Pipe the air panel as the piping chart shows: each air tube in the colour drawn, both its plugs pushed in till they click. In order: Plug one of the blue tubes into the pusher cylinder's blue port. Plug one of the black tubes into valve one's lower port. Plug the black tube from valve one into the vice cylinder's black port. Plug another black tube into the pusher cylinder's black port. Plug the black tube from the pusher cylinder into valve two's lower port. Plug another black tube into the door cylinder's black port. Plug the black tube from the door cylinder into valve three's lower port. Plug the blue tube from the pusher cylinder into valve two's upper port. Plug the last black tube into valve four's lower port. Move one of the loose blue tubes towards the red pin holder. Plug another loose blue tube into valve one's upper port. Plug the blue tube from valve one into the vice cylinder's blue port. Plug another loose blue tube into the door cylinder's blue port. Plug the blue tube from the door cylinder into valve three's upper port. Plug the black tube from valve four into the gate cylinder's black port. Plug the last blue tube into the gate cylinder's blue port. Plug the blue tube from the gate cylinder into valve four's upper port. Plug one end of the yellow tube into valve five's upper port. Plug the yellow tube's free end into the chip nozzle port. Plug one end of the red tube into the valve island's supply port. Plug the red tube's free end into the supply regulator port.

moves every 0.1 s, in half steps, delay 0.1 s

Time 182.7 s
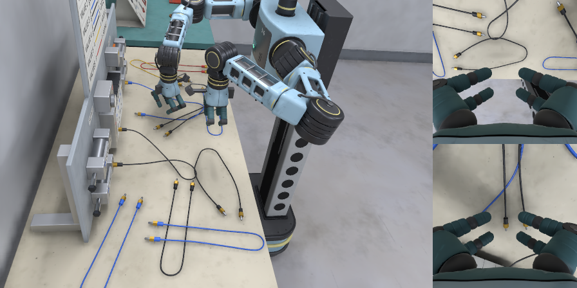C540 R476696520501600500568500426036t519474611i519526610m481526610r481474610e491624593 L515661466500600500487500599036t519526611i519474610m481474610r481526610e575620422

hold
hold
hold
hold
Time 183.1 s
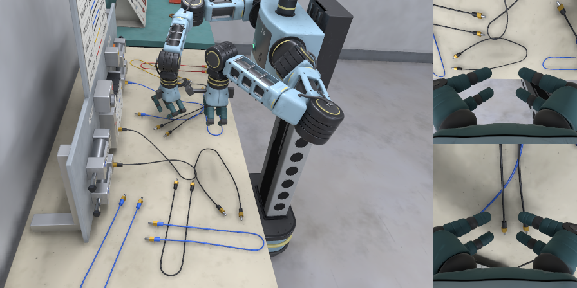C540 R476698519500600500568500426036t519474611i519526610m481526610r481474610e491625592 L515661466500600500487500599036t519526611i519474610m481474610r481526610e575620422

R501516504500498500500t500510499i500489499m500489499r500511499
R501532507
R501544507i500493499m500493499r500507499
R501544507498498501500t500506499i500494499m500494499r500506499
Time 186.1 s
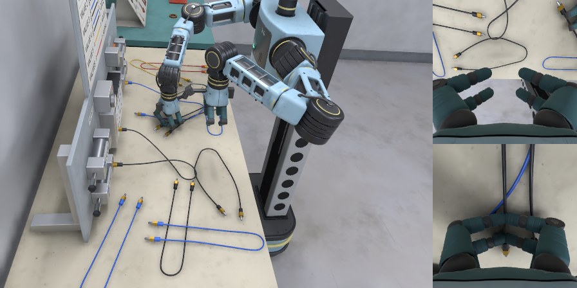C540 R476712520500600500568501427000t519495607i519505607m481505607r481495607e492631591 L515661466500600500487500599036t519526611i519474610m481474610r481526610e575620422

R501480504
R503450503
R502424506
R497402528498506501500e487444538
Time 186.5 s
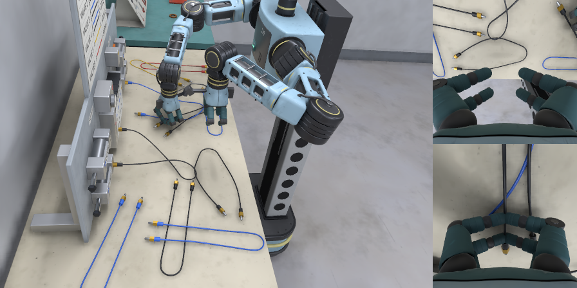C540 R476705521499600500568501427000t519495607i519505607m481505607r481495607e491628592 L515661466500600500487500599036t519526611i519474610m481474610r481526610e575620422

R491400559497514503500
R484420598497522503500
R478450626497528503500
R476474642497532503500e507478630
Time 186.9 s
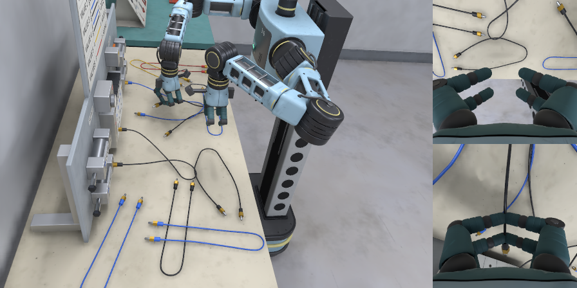C540 R474692531497600499562501421000t519495607i519505607m481505607r481495607e489620603 L515661466500600500487500599036t519526611i519474610m481474610r481526610e575620422

R474486647498534504500e520480633
R475492648498536504500e530484627
R474494649498536504500e542488626
R474494649498536504500
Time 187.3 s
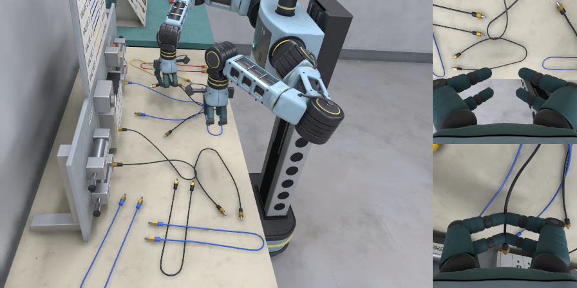C540 R468689559494600497542500409000t519496607i519505607m481505607r481495607e494616632 L515661466500600500487500599036t519526611i519474610m481474610r481526610e576620422

R474492649499534506500
R474494649499534506500
R470500645499534506500
R456522627501530504500
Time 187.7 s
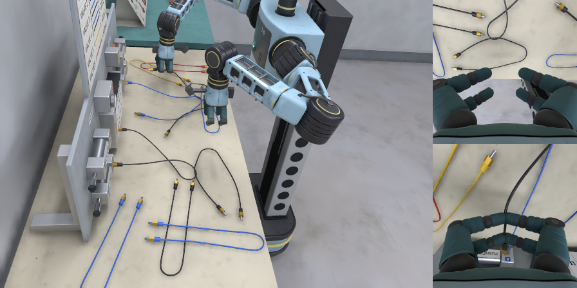C540 R463688584490599497523499403000t519496607i519505607m481505607r481495607e505616651 L515661466500600500487500599036t519526611i519474610m481474610r481526610e576620422

R442544603501526504500e528512532
R429560562
R426560526
R438544503
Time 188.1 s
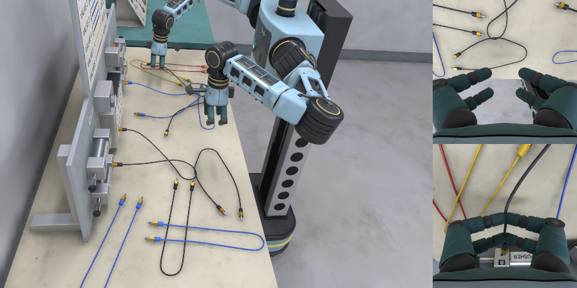C540 R451696597488599498512499401000t519496607i519505607m481505607r481495607e506619653 L515661466500600500487500599036t519526611i519474610m481474610r481526610e575621422

R456524497
R476508496
hold
hold
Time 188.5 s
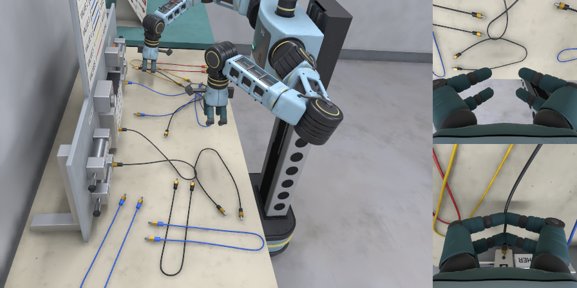C540 R445700596488599498512500401000t519496607i519505607m481505607r481495607e503621649 L515661466500600500487500599036t519526611i519474610m481474610r481526610e575621422

R501500502
hold
R501500502
hold
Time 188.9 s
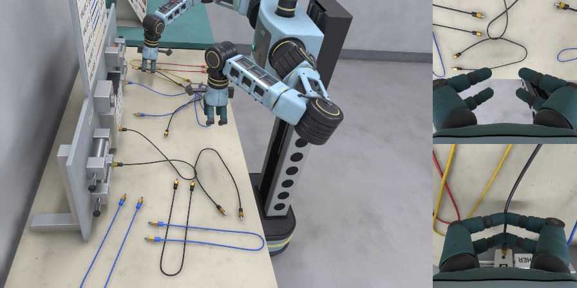C540 R445700596488599498512500401000t519496607i519505607m481505607r481495607e503621649 L515661466500600500487500599036t519526611i519474610m481474610r481526610e575621422

hold
hold
hold
hold
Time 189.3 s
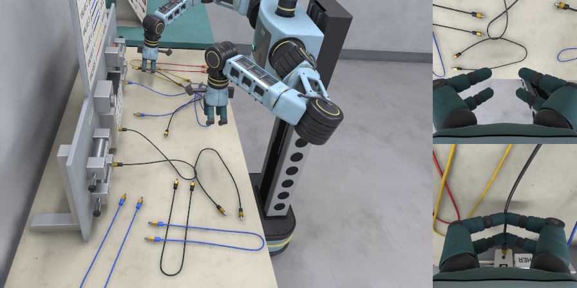C540 R445700596488599498512500401000t519496607i519505607m481505607r481495607e503621649 L515661466500600500487500599036t519526611i519474610m481474610r481526610e575621422

hold
hold
hold
hold
hold
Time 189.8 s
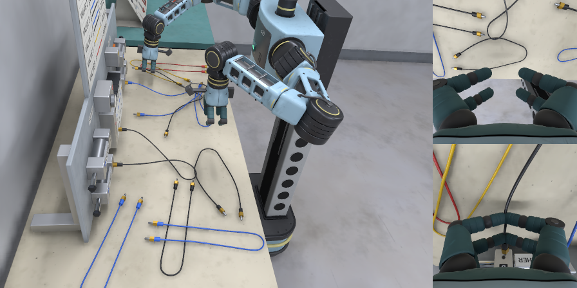C540 R445700596488599498512500401000t519496607i519505607m481505607r481495607e503621649 L515661466500600500487500599036t519526611i519474610m481474610r481526610e575621422

hold
R493500503502502493500
R487500506503502488500
R480500503501500489500
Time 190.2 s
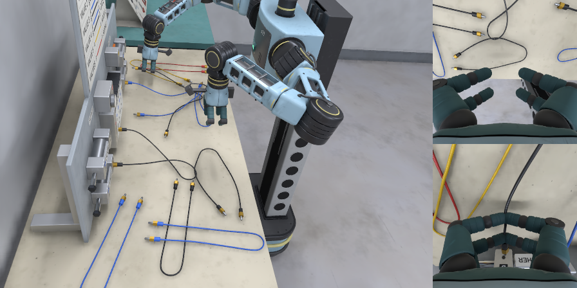C540 R445700597489599499511500401000t519496607i519505607m481505607r481495607e502621648 L515661466500600500487500599036t519526611i519474610m481474610r481526610e575621422

R480498501
R480498498
R483498498
R483498498
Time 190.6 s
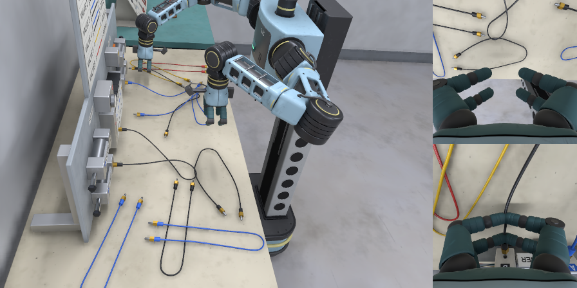C540 R441700597494600499512500401000t519496607i519505607m481505607r481495607e500622645 L514661466500600500487500599036t519526611i519474610m481474610r481526610e575621422

R484498500
R489498499
Rt500512490i500482483m500482483r500517483
Rt500513489i500481481m500481481r500519481
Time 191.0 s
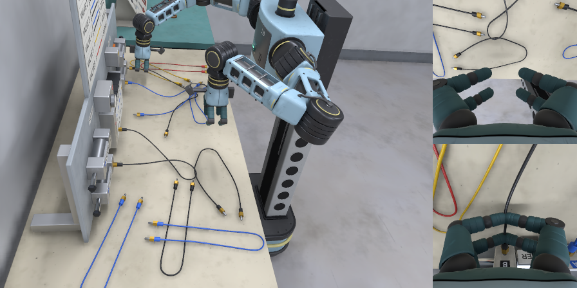C540 R439700596494600499512500401000t519496607i519505607m481505607r481495607e499622643 L515661466500600500487500599036t519526611i519474610m481474610r481526610e575621422

hold
hold
hold
hold
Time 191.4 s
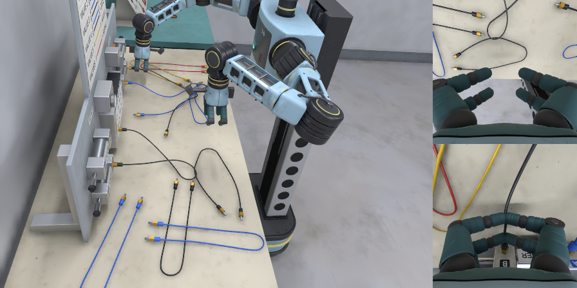C540 R438700596493600499512500401000t519496607i519505607m481505607r481495607e499622643 L515661466500600500487500599036t519526611i519474610m481474610r481526610e575621422

hold
hold
hold
hold
